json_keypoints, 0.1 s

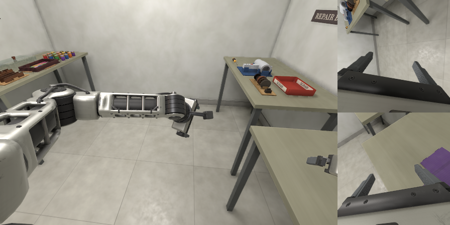R 591 -223 157, 71 0 -70, 0 -100 0, 110. L 591 222 157, 71 0 -71, -71 0 -71, 110. Base. Head 31 34. Camera 115 45 538, 71 42 -56, 51 -86 0
{"right": {"points": [505.4, -222.7, 241.6, 590.8, -157.9, 157.2, 590.3, -287.9, 157.0]}, "left": {"points": [505.4, 221.7, 241.2, 544.7, 221.6, 110.5, 636.3, 221.5, 202.6]}, "base": [0.0, 0.0, 0.000], "head": [0.536, 0.599]}

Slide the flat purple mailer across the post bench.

{"right": {"points": [506.0, -222.5, 241.3, 591.3, -157.6, 156.8, 590.9, -287.6, 156.6]}, "left": {"points": [506.1, 221.9, 240.6, 545.3, 221.7, 109.9, 637.0, 221.7, 202.0]}, "base": [59.2, -1.4, -0.055]}
